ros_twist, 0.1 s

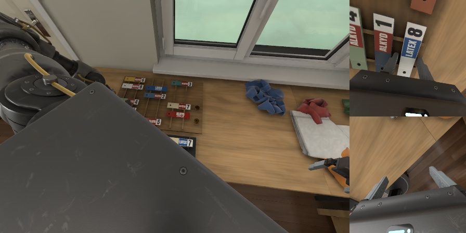R 517 -357 895, 0 0 -100, 0 -100 0, 110. L 204 540 755, 0 0 -100, -84 -55 0, 50. Head 40 60. Camera 101 43 1460, 38 32 -87, 64 -77 0

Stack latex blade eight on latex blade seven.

right_twist: {linear: {x: 0.000, y: 0.000, z: 0.000}, angular: {x: 0.00, y: 0.00, z: 0.00}}
right_gripper: {position: 0.110}
left_twist: {linear: {x: 0.000, y: 0.000, z: 0.000}, angular: {x: 0.00, y: 0.00, z: 0.00}}
left_gripper: {position: 0.028}
head: {pan: 0.00, tilt: 0.00}
